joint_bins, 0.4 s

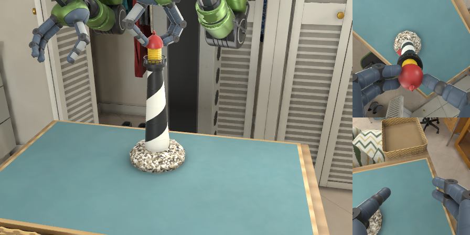R joints -7 -6 131 35 -78 88, 541 -111 273, 71 0 -70, 0 -100 0, 69, tips 0 -43 145, 12 42 146, -12 42 146. L joints -10 9 131 21 -100 161, 486 109 299, 5 -4 -100, 76 -65 6, 29, tips 0 23 129, 12 -22 130, -12 -23 130. Torso joints 674. Base. Camera 1209 408 499, -85 -29 -43, -32 95 0

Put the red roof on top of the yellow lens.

128 128 127 128 128 128 140 128 128 128 128 128 128 128 128 128 128 124 125 128 134 125 26 128 120 123 128 134 125 128 134 125 128 128 128 128
